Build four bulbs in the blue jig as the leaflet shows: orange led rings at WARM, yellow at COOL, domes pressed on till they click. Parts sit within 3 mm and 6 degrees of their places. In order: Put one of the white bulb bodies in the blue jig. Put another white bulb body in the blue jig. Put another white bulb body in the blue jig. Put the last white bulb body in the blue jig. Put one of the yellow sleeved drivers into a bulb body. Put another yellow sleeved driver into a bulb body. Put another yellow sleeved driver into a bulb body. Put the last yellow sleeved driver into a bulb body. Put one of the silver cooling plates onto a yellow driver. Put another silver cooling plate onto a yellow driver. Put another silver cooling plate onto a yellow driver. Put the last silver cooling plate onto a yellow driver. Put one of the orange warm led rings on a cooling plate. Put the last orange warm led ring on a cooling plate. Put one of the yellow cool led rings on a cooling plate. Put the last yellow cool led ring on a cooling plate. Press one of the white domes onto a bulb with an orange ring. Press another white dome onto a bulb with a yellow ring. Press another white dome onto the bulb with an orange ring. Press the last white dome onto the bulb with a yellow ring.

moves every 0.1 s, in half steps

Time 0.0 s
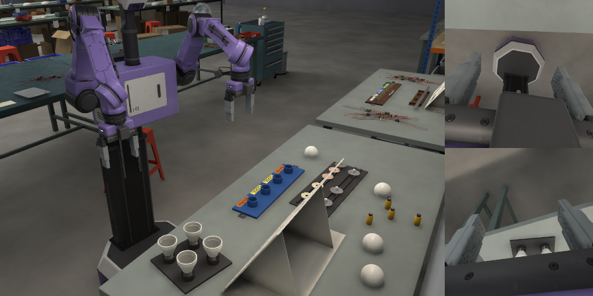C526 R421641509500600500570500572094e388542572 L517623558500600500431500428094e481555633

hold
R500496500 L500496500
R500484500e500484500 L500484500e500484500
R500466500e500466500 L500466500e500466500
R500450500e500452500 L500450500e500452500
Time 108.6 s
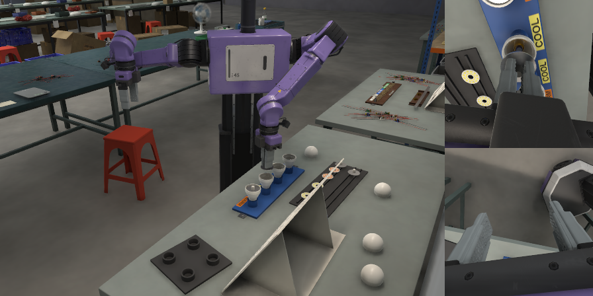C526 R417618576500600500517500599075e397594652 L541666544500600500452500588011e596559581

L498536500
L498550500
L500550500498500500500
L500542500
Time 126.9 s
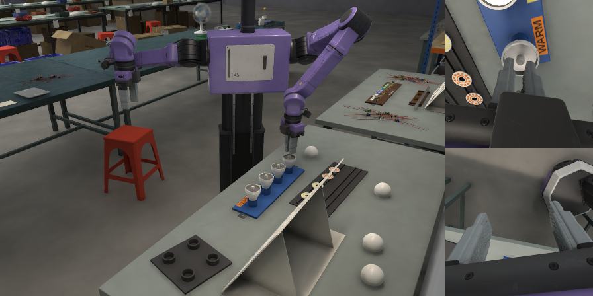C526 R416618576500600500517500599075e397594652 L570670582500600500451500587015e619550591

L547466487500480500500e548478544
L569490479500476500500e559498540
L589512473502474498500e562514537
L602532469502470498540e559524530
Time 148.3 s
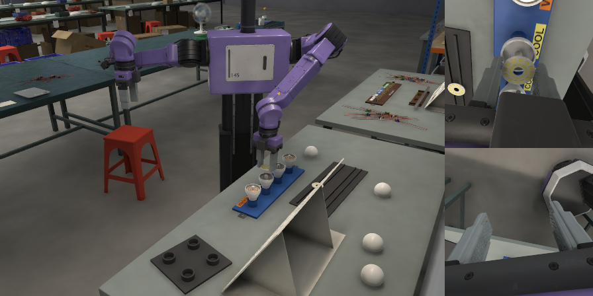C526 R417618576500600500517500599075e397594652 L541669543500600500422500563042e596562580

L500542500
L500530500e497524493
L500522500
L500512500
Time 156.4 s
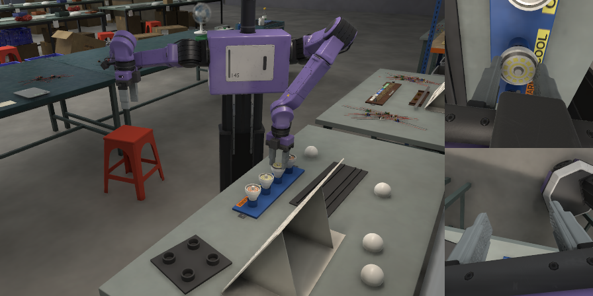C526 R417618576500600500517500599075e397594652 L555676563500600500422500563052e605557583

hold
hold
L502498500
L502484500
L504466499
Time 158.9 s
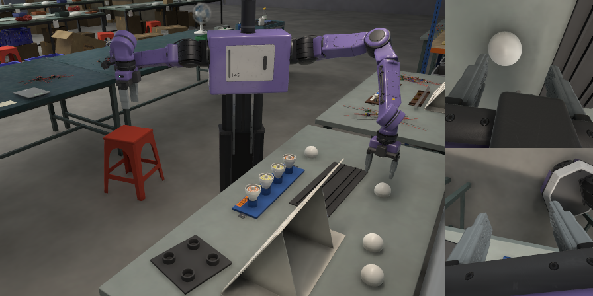C526 R417618576500600500517500599075e397594652 L646676544499600500422499562076e652571611

L530504492
hold
hold
hold
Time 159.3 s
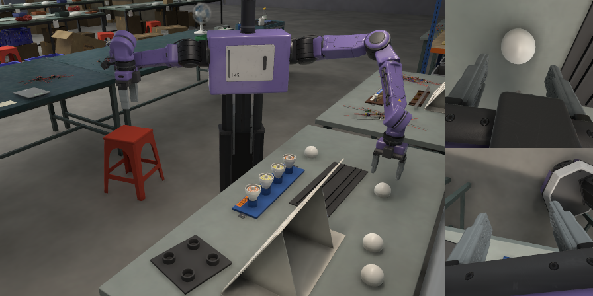C526 R417618576500600500517500599075e397594652 L650677543500600500422500562076e652572611

L500514498
L499532496
L499556496
L499572496
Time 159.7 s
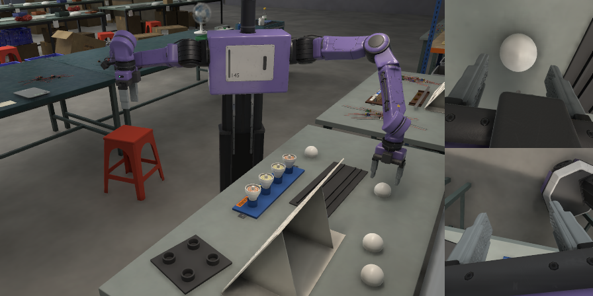C526 R417618576500600500517500599075e397594652 L650682543500600500422500562076e651574608

L500572498
L500560500
L500542500
L500528500
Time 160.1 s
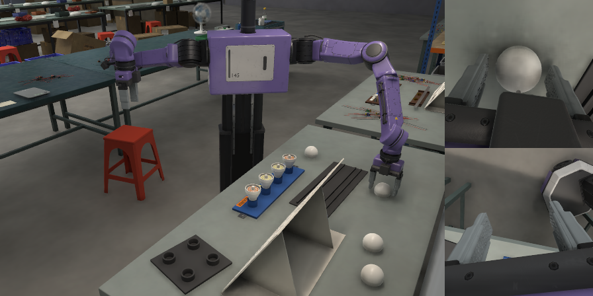C526 R417618576500600500517500599075e397594652 L650694543500600500422500562076e648581604

L500516500
L500506500500500498500
hold
hold
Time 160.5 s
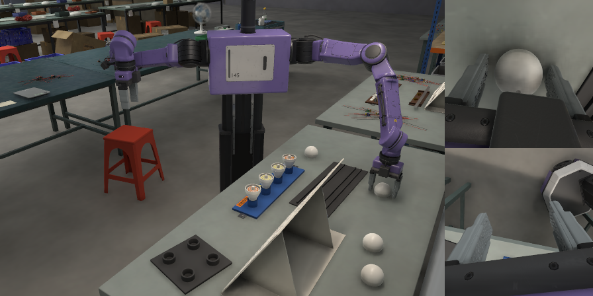C526 R417618576500600500517500599075e397594652 L650695542501600500422500562076e647582603

hold
L500500500500500500460
L500500500500500500460
L500500500500500500460
L500500500500500500490
L500500500500500500490
L500500500500500500490
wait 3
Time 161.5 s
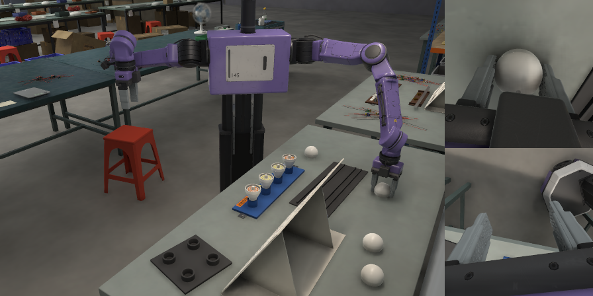C526 R417618576500600500517500599075e397594652 L650695542501600500422500562057e647582603

hold
L500482502
L496462501e511480514
L478442498e513468519
L454436493e506462513
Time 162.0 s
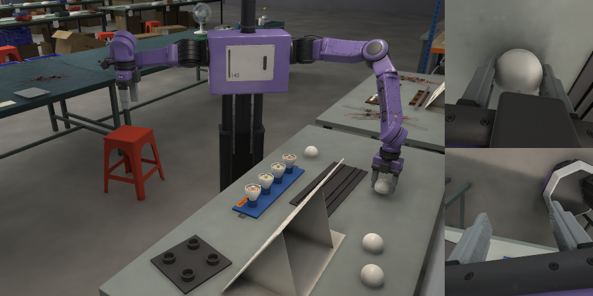C526 R417618576500600500517500599075e397594652 L649690542501600500422500562057e649579605

L425440489500502500500e491454496
L399448486e479454484
L383458483
L375466482
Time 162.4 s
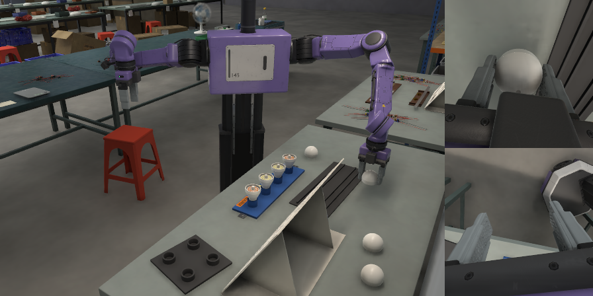C526 R417618576500600500517500599075e397594652 L633680540501600500422501563057e646570603

L373474481500502502500
L373478483
L373482483e445482457
L373482483500502502500e441488456
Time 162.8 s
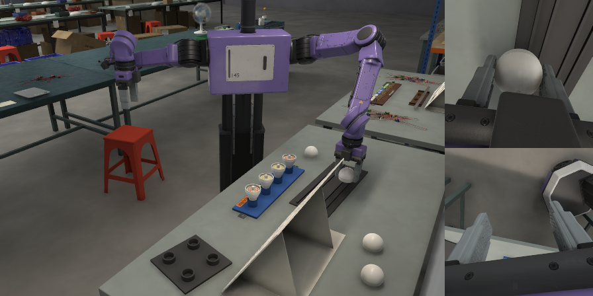C526 R417618576500600500517500599075e397594652 L610675537501600500423501563057e635565595

L373484483e435490457
L373484483e429490457
L373482483e425492459
L373480483e424496463
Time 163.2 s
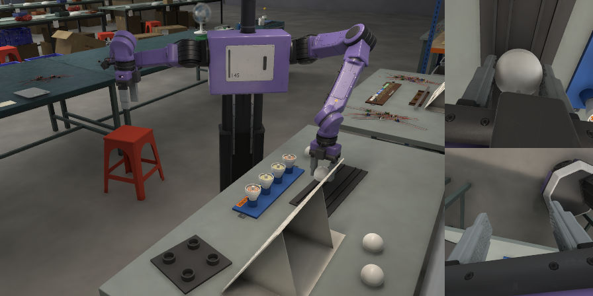C526 R417618576500600500517500599075e397594652 L589673534500600500423500564057e623563587

L373478481
L374476479500502502500
L376476480
L374478477e419514476
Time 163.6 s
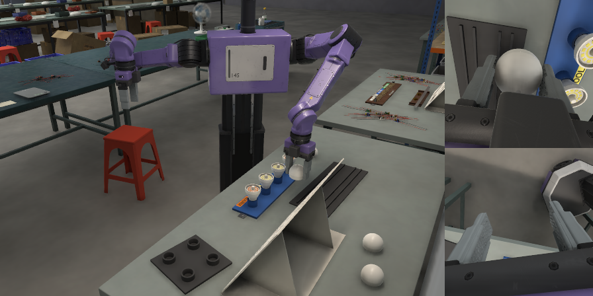C526 R417618576500600500517500599075e397594652 L563668531500600500424500565057e608563581

L374480477
L374480475
L380482476
L388482478
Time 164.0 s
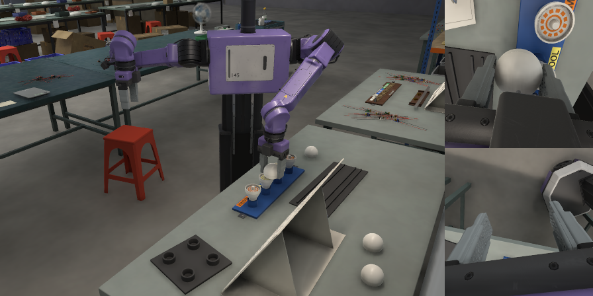C526 R417618576500600500517500599075e397594652 L541665527500600500424500565057e591567578

L410486482
L437490488
L467496493
hold
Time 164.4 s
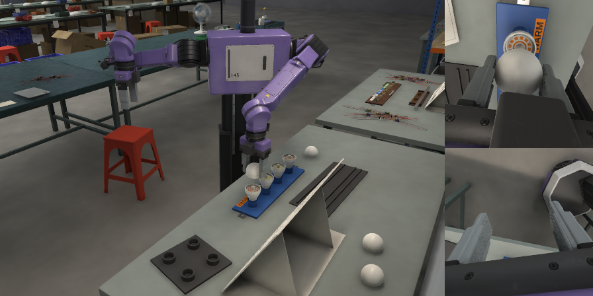C526 R416618576500600500517500599075e397594652 L527663524500600500424500565057e580570578

hold
hold
hold
L500518498
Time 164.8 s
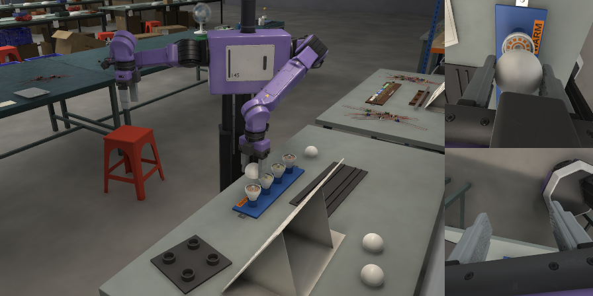C526 R417618576500600500517500599075e397594652 L527663524499600500424500565057e580571578

L502538498e497532493
L502556498
L502556498
L500548498
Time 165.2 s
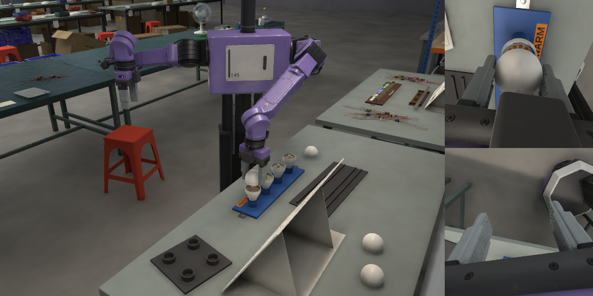C526 R417618576500600500517500599075e397594652 L527671524500600500424499565057e579577577

L500536500498500498500
L500528500
L500522500
L500520500
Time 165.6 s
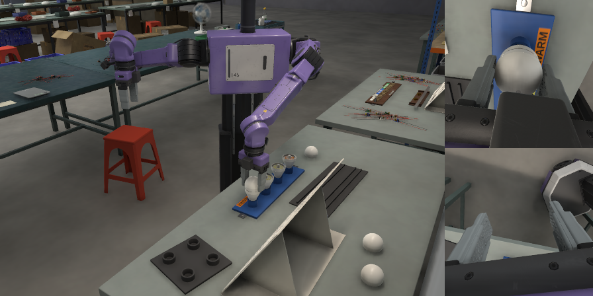C526 R416618577500600500517500599075e397594652 L527676524500600500424501565057e577580577

L502524500
L502526500
L502522500
L502512500
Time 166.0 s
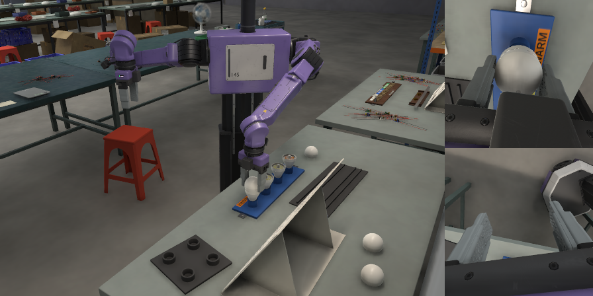C526 R417618577500600499517501599075e397594652 L527676524500600499424501564057e577581577

L502502500
L502500500
hold
hold
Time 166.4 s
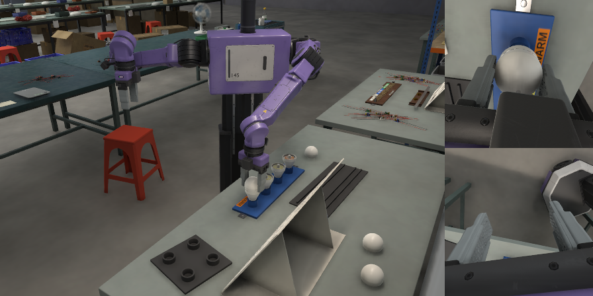C526 R416618576500600500517500599075e397594652 L527676524500600500424500565057e577580577

hold
R500510498500504500500 L502500500500500500516
R499518496500506500500 L502498500
R496516497 L502486500
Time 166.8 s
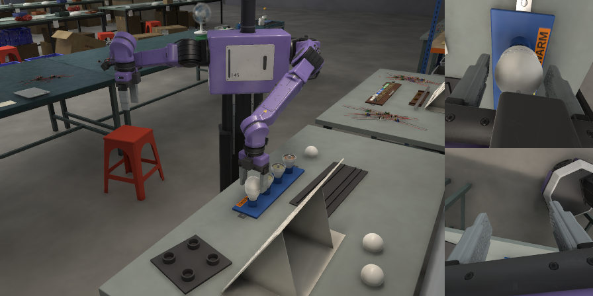C526 R416619576500600500519500598075e397595652 L527676524500600499424501565073e578580577

R498508500 L500470500
R500502502500502500500 L500454500
L500440500
L500420500e518454503
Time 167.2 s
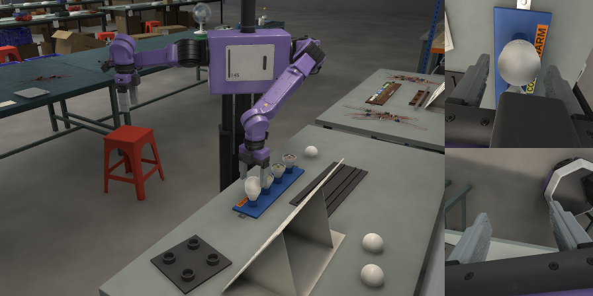C526 R416620576500600500520500598075e397595652 L527669524500600499424501565073e579575578

L502402500
L504386503502502500500
L505380507
L506376513
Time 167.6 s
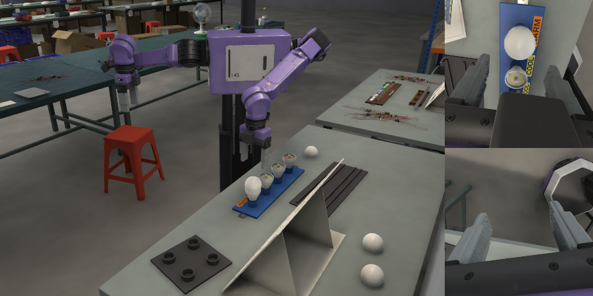C526 R416620576500600500520500598075e397595652 L528650524500600500424500565073e583563580

L509378518e526432523
L511382518e526438525
L511392516e522446525
L507414514502498500500e513460519
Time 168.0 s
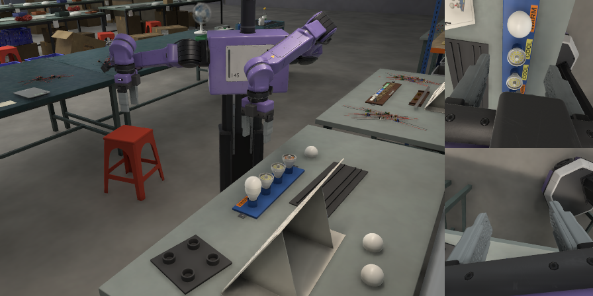C526 R416620576500600500520500598075e397595652 L529628527500600499424500565073e587551584

L504440509
L501468504
hold
R500500498
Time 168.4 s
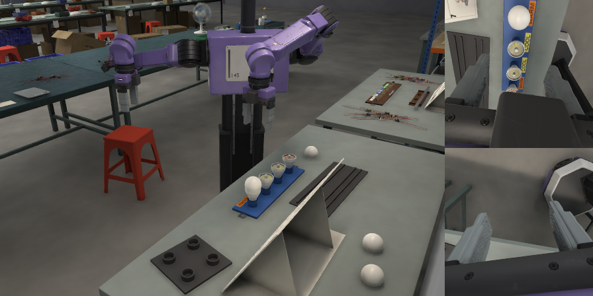C526 R416620576500600500520500598075e397595652 L530621528500600500424500565073e588548586

hold
hold
hold
B499500494
